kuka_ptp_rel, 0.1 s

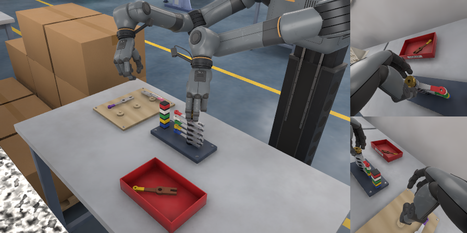R joints 34 42 -10 84 71 -82 -6, 637 -274 161, -22 24 -94, 86 50 -7, 22, tips 17 20 107, 26 73 109, 6 44 75, -13 40 67. L joints 91 27 -98 91 65 -89 135, 605 -4 134, 2 -2 -100, -68 -73 0, 34, tips 17 -22 123, 26 -72 124, 6 -72 125, -13 -40 67. Torso joints 695. Base. Camera 1130 561 619, -53 -65 -55, -78 62 2

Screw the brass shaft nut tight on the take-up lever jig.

R: GRIP(22.0)
L: PTP_REL {A1 -1.09, A2 -4.11, A3 2.43, A4 -7.67, A5 4.09, A6 -5.07, A7 6.77}
L: GRIP(34.0)
